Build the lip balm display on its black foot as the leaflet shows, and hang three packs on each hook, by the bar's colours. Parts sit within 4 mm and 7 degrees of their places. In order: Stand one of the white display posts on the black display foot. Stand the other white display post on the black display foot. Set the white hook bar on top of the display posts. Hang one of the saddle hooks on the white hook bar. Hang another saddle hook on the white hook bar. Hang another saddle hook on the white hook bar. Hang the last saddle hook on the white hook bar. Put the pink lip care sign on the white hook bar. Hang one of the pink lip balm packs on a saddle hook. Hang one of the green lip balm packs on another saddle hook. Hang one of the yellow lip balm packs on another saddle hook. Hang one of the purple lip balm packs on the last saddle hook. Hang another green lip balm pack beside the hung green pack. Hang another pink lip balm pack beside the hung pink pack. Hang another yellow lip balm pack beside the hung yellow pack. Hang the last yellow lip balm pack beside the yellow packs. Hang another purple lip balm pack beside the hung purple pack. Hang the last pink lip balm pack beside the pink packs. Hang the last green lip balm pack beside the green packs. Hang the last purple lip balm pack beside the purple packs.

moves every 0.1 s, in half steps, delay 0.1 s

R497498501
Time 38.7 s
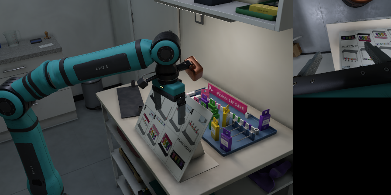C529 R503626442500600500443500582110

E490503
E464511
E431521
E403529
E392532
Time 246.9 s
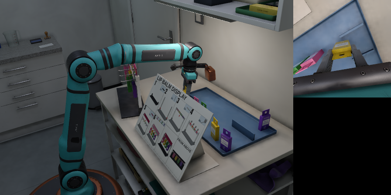C529 R533682578486599498483500599045

R498502500
hold
hold
R498496500500500500508
hold
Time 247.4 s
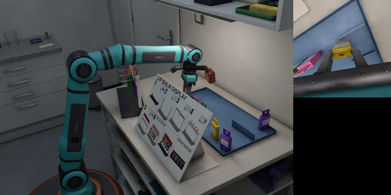C529 R533684578486599498483500599045

hold
hold
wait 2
R498498502501500492500
R498498502503500482500
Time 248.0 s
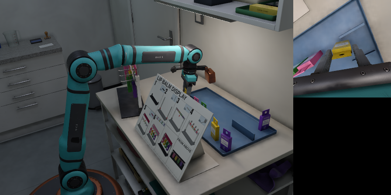C529 R533684578486599498483500599053

R496498499505500470500
R496498499507500461500
R498498500508500453500
R500498502508500451500
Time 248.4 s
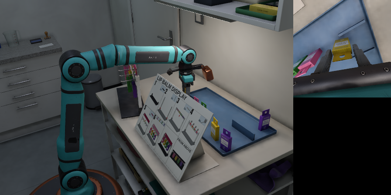C529 R533684578503600501483500599053

R500496502509500449500
R498496500508500451500
R498496500507500459500
R496496499505500468500
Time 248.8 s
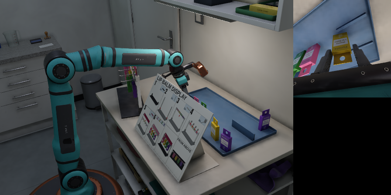C529 R533684578531595505483500599053

R498498502503500480500
R498498500
hold
hold
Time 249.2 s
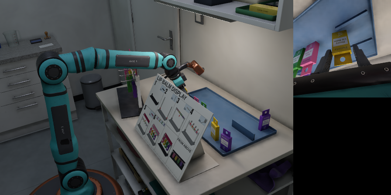C529 R533684578542591507483500599053

hold
hold
hold
R498496500500500500490
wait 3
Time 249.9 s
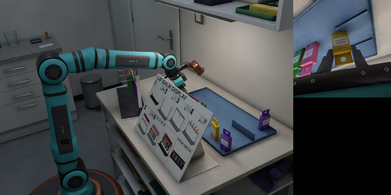C529 R533684578542591507483500599045

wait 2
R498476500
R496450501
R487416502
R475396506
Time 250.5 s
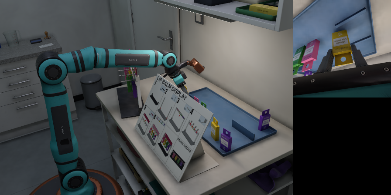C529 R533679578542591507483500599045

R458384509
R445382513
R432384517
R421388521
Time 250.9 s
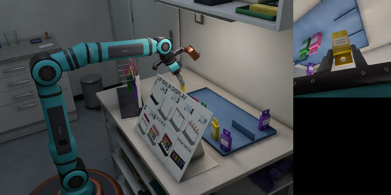C529 R526661580542591507483500599045

R411390521
R405392522
R401396524
R398396525
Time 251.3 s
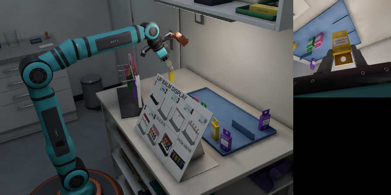C529 R512643583542590507483500599045

R398398527
R396398525
R390406524
R385412523
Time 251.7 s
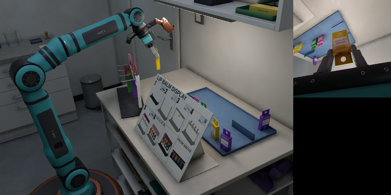C529 R495626588542590507483500599045

R377422520
R371434517
R364458511
R361480507
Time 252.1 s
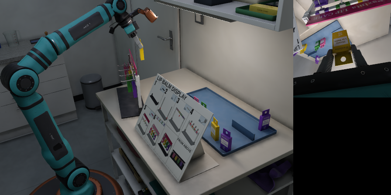C529 R474613592542590507483500599045

R359512505
R364538503
R376568512
R391588522
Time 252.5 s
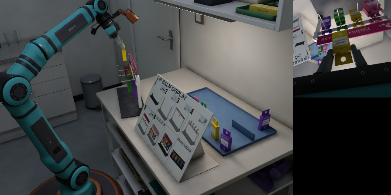C529 R451615593543590507483500599045

R414606540
R435616552
R456622559
R472622560
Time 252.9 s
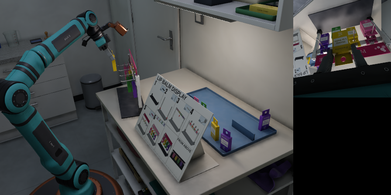C529 R438632599542590507484500599045

R483618554
R492610545
R499594530
R505574519
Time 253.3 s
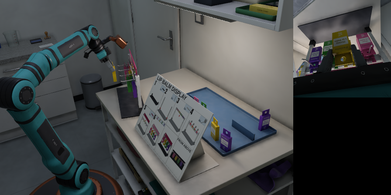C529 R435652608542590507483500599045

R505546507
R504522503
hold
hold
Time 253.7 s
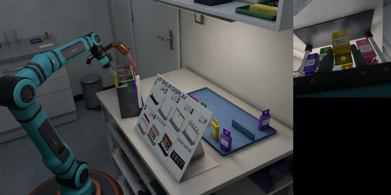C529 R436660610542591507483500599045

hold
hold
hold
R501498496
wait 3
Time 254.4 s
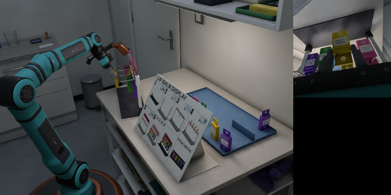C529 R436660610542591507483500599045

hold
R514496502
R532496505
R555498509
R565502511
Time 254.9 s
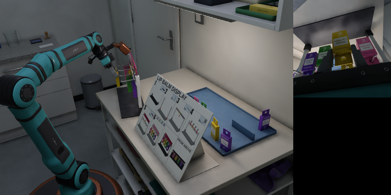C529 R439660610542591507483500599045

R565504509
R558506508
R538502504
R518500501
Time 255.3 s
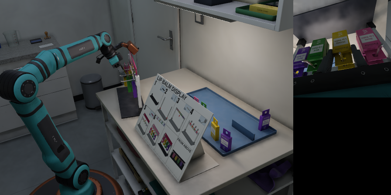C529 R450661612541591507483500599045

hold
hold
R500498498500500500508
hold
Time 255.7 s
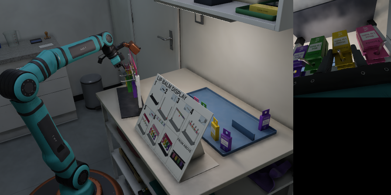C529 R451662612542591507483500599045

hold
hold
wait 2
R478498496
R461496493
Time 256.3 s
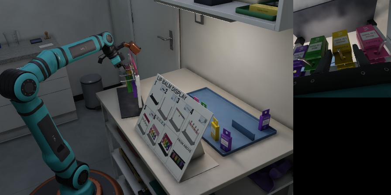C529 R452662612541591507483500599053

R451484492
R459466493500500502500
R478432498499498506500
R498400502498498510500
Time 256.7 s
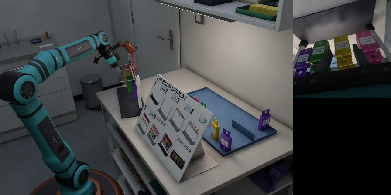C529 R445660611542591507483500599053

R520378499496498511500
R536374492496498513500
R558390470496498511500
R575410445498498512500
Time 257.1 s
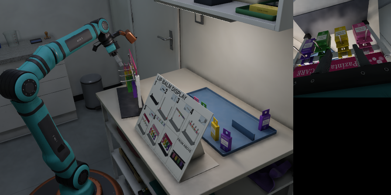C529 R447642612536593506482501598053

R588436421498498510500
R593456408498498510500
R597474401497498507500
R596486395496500507500
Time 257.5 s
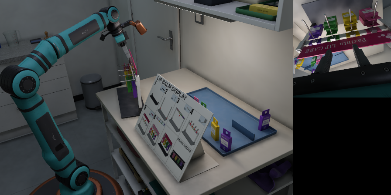C529 R461629601529596505481500598053

R595494393497500505500
R593498393499500506500
R595500393497498505500
R595500393497498505500
